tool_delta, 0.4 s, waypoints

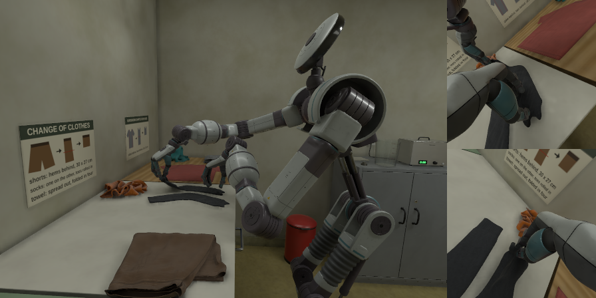R -319 364 1282, 2 100 0, -92 2 -39, 0, tips 21 48 153, 30 64 155, 6 62 154. L -36 402 1283, -2 100 0, 93 2 -37, 44, tips 21 -26 153, 30 -91 155, 6 -90 155. Base. Camera 1291, 0 16 99, 100 -2 0

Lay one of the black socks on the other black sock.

R500500500t505538482i498474488m501489494 L500495518500500500501t500500500i500501500m500500500 B500500500
